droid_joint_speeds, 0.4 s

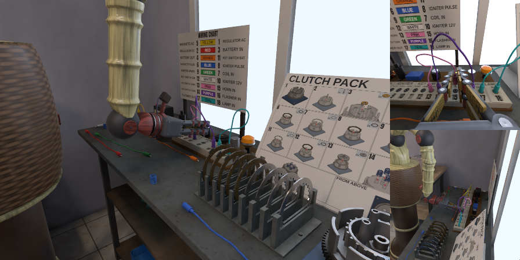R joints 26 42 74 71 152 82 -3, 591 -132 93, 97 4 -25, 4 -100 0, 11. Torso joints 419. Camera 104 -704 330, 59 74 -31, 77 -63 -3

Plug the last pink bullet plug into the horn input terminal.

[-0.01, 0.00, 0.00, 0.00, 0.01, 0.01, 0.00, 1.00, 0.000]
